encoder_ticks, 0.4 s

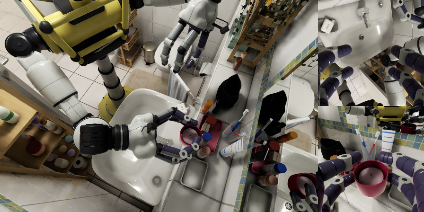R joints 56 -1 -5 95 53 -86 69, 895 -31 1295, 52 81 -28, 84 -54 0, 33, tips 29 -31 231, 29 27 230, -29 51 234, -29 -51 234. L joints 107 39 -67 96 -63 90 -15, 647 126 1355, 10 -53 -84, 11 -84 54, 88, tips 30 57 234, 29 -57 235, -29 -57 235, -29 57 235. Torso joints 629. Camera 949 -242 1902, -33 29 -90, 64 77 1
2689,2036,1994,3127,2647,1068,2835,33,29,-31,231,29,27,230,-29,51,234,-29,-51,234,3268,2489,1285,3136,1330,3067,1882,88,30,57,234,29,-57,235,-29,-57,235,-29,57,235,629

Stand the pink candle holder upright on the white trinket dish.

2672,2051,1998,3106,2539,1153,2857,32,29,-31,231,29,26,230,-29,30,230,-29,-30,230,3266,2485,1285,3126,1342,3078,1878,88,30,57,234,29,-58,235,-29,-58,235,-29,58,234,629
